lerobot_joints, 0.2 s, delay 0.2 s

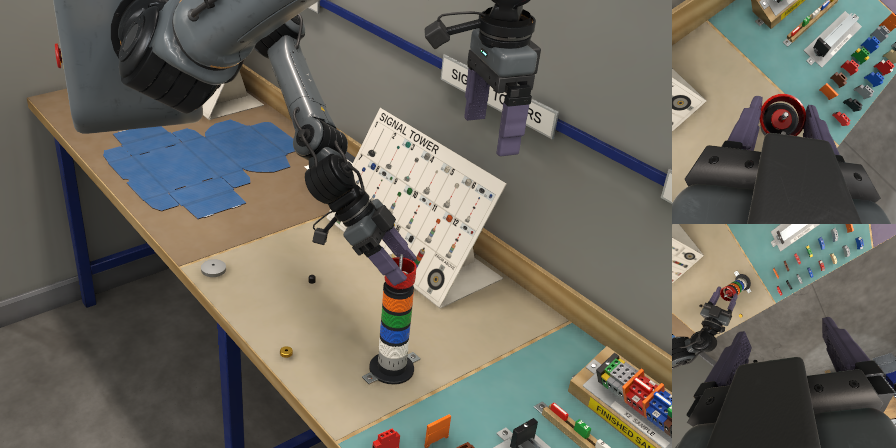R joints -34 137 45 112 -75 34 147, 446 -295 644, 0 0 -100, 0 -100 0, 94. L joints 53 23 -107 99 -3 -50 82, 433 -61 248, 56 -40 -73, -58 -81 0, 54. Torso joints 734. Base. Camera -47 -1212 1160, 24 80 -55, 96 -27 3
{"right_j1.pos": -33.8, "right_j2.pos": 136.5, "right_j3.pos": 44.7, "right_j4.pos": 111.8, "right_j5.pos": -74.8, "right_j6.pos": 34.2, "right_j7.pos": 147.1, "right_grip.pos": 100, "left_j1.pos": 53.0, "left_j2.pos": 22.7, "left_j3.pos": -106.8, "left_j4.pos": 98.7, "left_j5.pos": -3.1, "left_j6.pos": -50.1, "left_j7.pos": 82.3, "left_grip.pos": 58, "t1.pos": 734.5, "forward.pos": 0.0, "left.pos": 0.0, "turn_left.pos": 0.0}

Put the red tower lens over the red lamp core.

{"right_j1.pos": -33.8, "right_j2.pos": 136.5, "right_j3.pos": 44.7, "right_j4.pos": 111.8, "right_j5.pos": -74.7, "right_j6.pos": 34.2, "right_j7.pos": 147.1, "right_grip.pos": 100, "left_j1.pos": 52.0, "left_j2.pos": 21.9, "left_j3.pos": -108.1, "left_j4.pos": 96.1, "left_j5.pos": -0.5, "left_j6.pos": -48.5, "left_j7.pos": 81.0, "left_grip.pos": 73, "t1.pos": 734.5, "forward.pos": 0.0, "left.pos": 0.1, "turn_left.pos": 0.0}
